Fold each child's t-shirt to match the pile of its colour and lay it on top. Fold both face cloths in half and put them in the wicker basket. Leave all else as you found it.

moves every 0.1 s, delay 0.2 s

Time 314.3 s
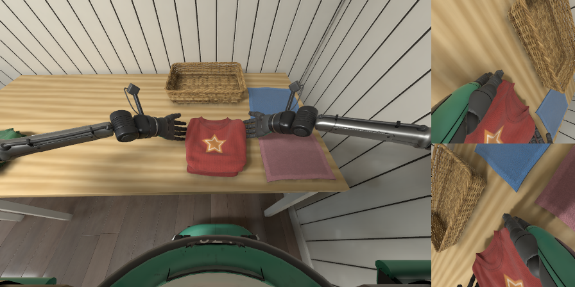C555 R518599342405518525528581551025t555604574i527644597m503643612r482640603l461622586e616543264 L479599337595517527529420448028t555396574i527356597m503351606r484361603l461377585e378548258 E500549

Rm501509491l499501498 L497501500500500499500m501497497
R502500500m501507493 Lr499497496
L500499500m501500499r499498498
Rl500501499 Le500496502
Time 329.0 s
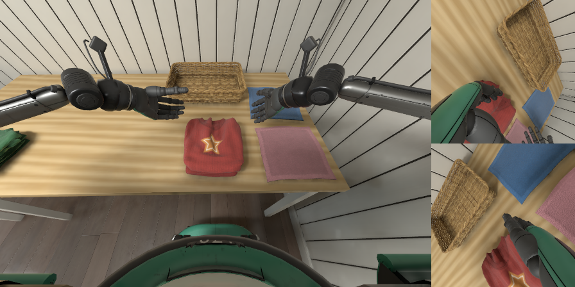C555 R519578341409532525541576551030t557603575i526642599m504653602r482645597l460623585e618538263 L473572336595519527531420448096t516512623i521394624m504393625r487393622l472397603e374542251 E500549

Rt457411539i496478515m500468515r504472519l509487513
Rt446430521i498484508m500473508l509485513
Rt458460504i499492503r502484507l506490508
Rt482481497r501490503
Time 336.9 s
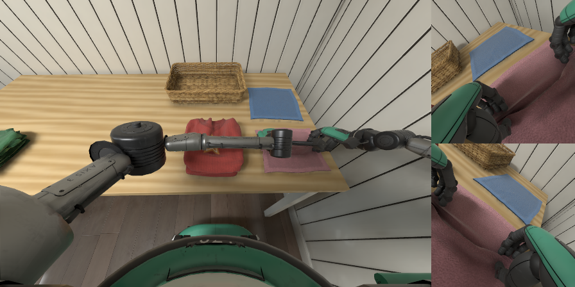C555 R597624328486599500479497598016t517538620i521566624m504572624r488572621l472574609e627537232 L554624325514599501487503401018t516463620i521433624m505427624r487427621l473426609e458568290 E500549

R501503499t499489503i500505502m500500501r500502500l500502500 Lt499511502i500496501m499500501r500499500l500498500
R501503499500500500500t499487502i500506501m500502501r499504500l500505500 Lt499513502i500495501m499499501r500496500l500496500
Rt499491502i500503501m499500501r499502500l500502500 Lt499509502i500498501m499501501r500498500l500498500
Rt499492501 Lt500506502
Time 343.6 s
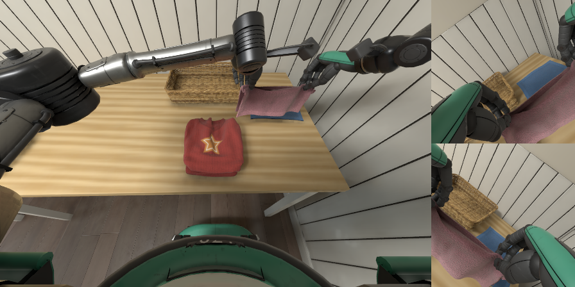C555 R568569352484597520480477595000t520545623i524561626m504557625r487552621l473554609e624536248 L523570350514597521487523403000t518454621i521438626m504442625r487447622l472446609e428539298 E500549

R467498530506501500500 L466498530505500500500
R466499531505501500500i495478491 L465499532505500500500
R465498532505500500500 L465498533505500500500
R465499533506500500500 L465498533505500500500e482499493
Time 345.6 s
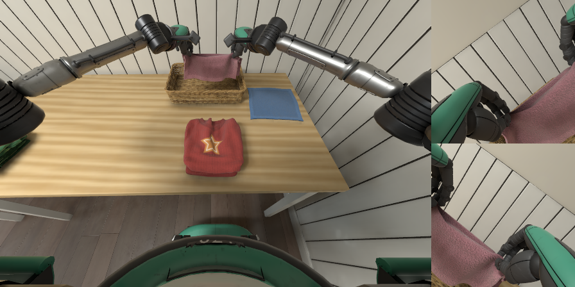C555 R517568401484587547482451585000t518545622i519562627m503556625r488551621l473554609e585543293 L473568400513587548485549414000t518454621i521438626m504442625r487447622l472446609e408542290 E500549

hold
hold
B501500500
B505502501
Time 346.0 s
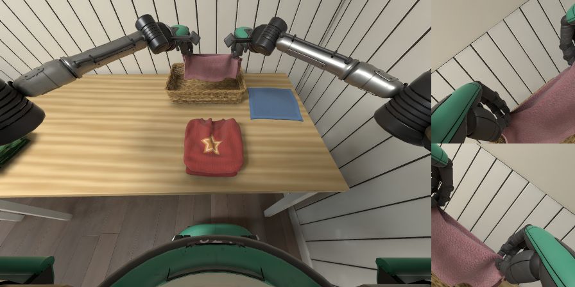C555 R517568401484587547482451585000t518545622i519562627m503556625r488551621l473554609e585543292 L473568400513587548485549414000t518454621i521438626m504442625r487447622l472446609e408542290 E500549

B513505502
B521508502
B526510503
B529512504
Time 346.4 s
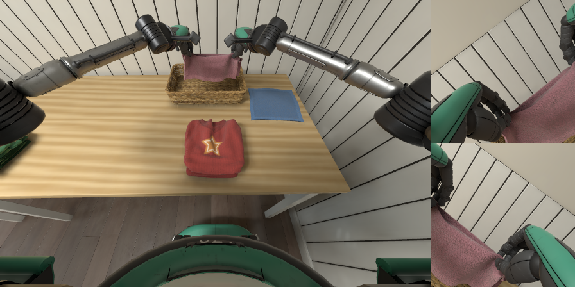C555 R517567401484587547482450585000t518545622i519562627m503556625r488551621l473554609e584543295 L473567400513587548485550414000t518454621i521438626m504442625r487447622l472446609e407542293 E500549

B529511504
B526510503
B520508503
B512505502
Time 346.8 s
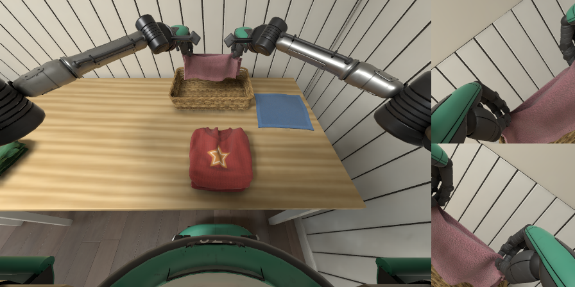C555 R518568400484587547482451585000t518545622i519562627m503556625r488551621l473554609e585543293 L473568400513587547485549414000t518454621i521438626m504441625r487447622l472446609e407541291 E500549

hold
hold
B500500500
hold
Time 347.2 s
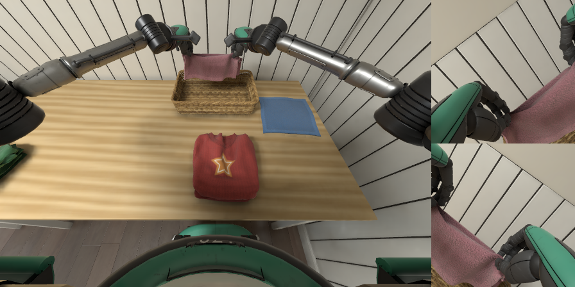C555 R518568400484587547482451585000t518545622i519562627m503556625r488551621l473554609e585543292 L473568400513587547485549414000t518454621i521438626m504441625r487447622l472446609e408541289 E500549

hold
hold
hold
hold
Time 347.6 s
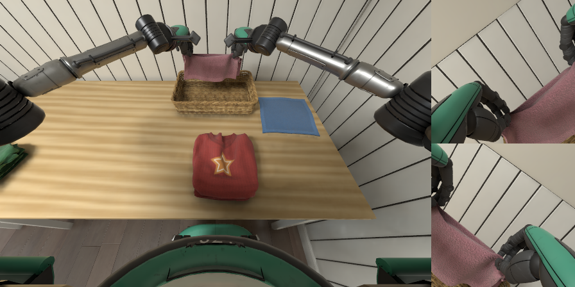C555 R518568400484587547482451585000t518545622i519562627m503556625r488551621l473554609e585543292 L473568400513587547485549414000t518454621i521438626m504441625r487447622l472446609e408542290 E500549

hold
R501503503501500500500 L500503504502500500500
R501508508503500500500 L501507508503500500500
R501511511504500500500 L502511511503501500500
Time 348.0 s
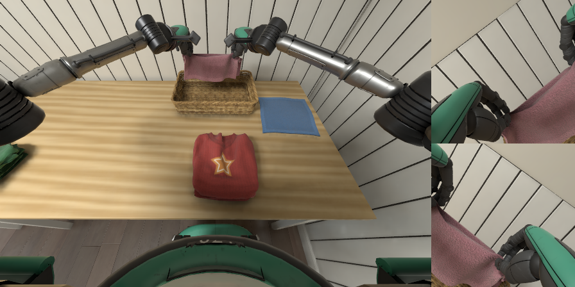C555 R517568401484587547482450585000t518545622i519562627m503556625r488551621l473554609e585544293 L473568400513587548485550414000t518454621i521438626m504441625r487447622l472446609e408542290 E500549

R502512512504501500500 L501512513504501500500
R502513513504501500500 L502513514504500500500
R503515515503500500500 L502514516504500500500
R503516516504500500500m501491496 L502515517504500500500
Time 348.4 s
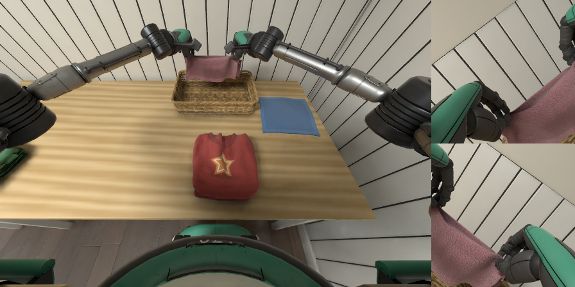C555 R518572406484584552482446582000t518546622i519562627m503556625r488551621l473554609e582547293 L474573405514584552484554417000t518454621i521438626m504441625r487447622l472446609e412546292 E500549

R503517515504501500500 L502516516504500500500
R502518514504501500500 L502516515504500500500
R502516513504501500500 L501516514504500500500
R502516510504501500500 L500516511504500500500
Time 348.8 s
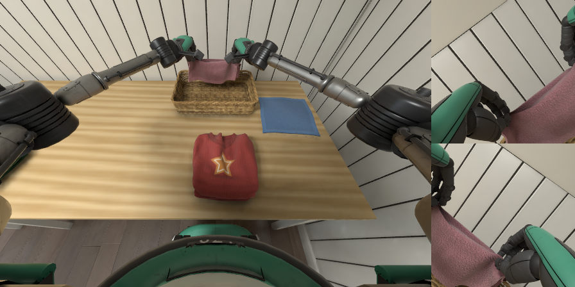C555 R519579413485581556482442579000t518546622i519562627m503556625r488551621l473554609e575552295 L475579412514581556484558420000t518454621i521438626m504441625r487447622l472446609e420550294 E500549

R502516507503500500500 L500516508504500500500
R501515505502500500500 L500515505
R500515504 L500515504
R500515503 L499514503
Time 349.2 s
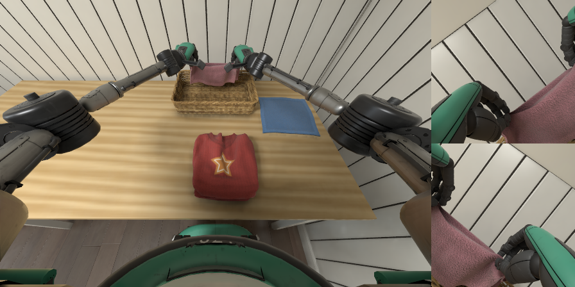C555 R520587417485579560482438577000t518546622i519562627m503556625r488551621l473554609e570557295 L475587417514579560484562423000t518453621i521438627m504441625r487447622l472446609e426555294 E500549

R500515502 L500514503
R500512502 L499513502
R500512501 L500512501
R500510499498500500500 L500509499498500500500
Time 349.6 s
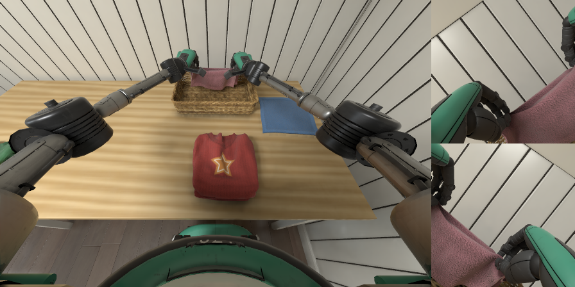C555 R520593419485578560483438576000t518546622i519562627m503556625r488551621l473554609e565560295 L475593419514578560484562423000t518453621i521438627m504441625r487447622l472446609e430558294 E500549

R500507497496500500500 L500507497497500500500
R501504495496500500500 L499505495496500500500
R501506492496500500500 L500506492495500500500
R500505490496500500500t502527485 L500505490495500501500
